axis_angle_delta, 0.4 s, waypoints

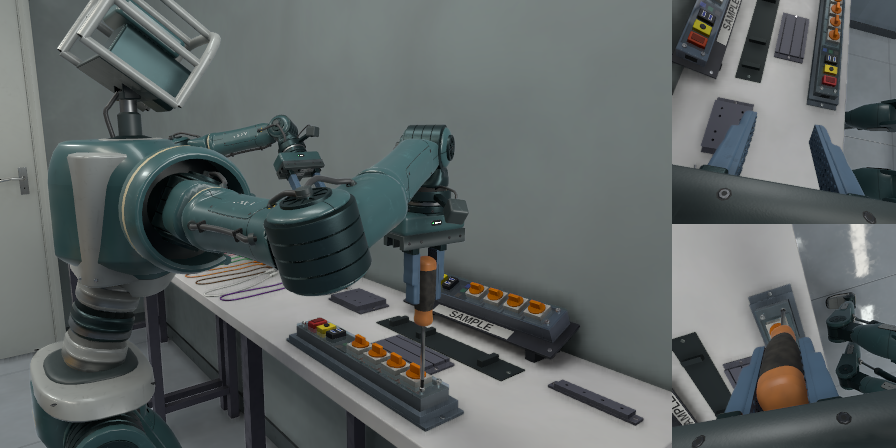R 320 -410 1048, 0 0 -100, -100 7 0, 29. L 457 105 1122, 0 -66 -75, -100 1 0, 50. Base. Camera -197 -939 1288, 56 81 -18, 82 -57 -1

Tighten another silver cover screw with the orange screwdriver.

right position: 0.0 -0.1 1.0; rotation: -0.02 0.01 1.00 21.5; gripper: 0.0
left position: 0.0 0.0 0.0
base: 0.0 0.0 0.0
